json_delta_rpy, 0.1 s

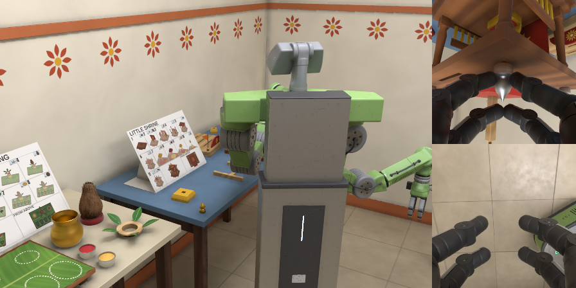R 182 -565 -25, 0 0 -100, -84 54 0, 30, tips 19 -23 147, 18 23 147, -18 23 146, -18 -23 146. L 761 21 255, 78 16 -60, -21 98 -1, 10, tips 18 12 146, 18 -14 146, -18 -7 144, -18 7 144. Base. Camera -1466 321 895, 94 -3 -34, -3 -100 0

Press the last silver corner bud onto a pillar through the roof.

{"left": {"position": {"x": -0.3, "y": -0.1, "z": -4.0}, "grip": 0.00}}
